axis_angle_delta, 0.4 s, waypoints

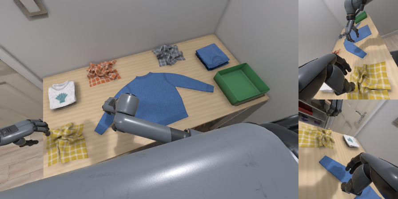R 396 84 102, 0 -2 -100, 72 69 -1, 36, tips 17 21 123, 26 73 124, 6 73 125, -15 74 121. L 348 390 161, 0 -1 -100, -57 82 0, 32, tips 17 -23 124, 26 -71 125, 6 -71 125, -15 -71 121. Base. Camera 111 -16 740, 44 -12 -89, -26 -96 0

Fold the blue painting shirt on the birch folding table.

right position: -1.8 8.9 -3.7; rotation: 0.32 -0.26 0.91 1.2; gripper: 3.6; thumb: 0.0 0.0 0.0; index: 0.0 0.0 0.0; middle: 0.0 0.0 0.0; ring: 0.0 0.0 0.0
left position: 0.0 -0.1 0.0; rotation: 0.35 0.69 0.63 0.2; gripper: 3.2; thumb: 0.0 0.1 0.0; index: 0.0 0.0 0.0; middle: 0.0 0.1 0.0; ring: 0.0 0.0 0.0
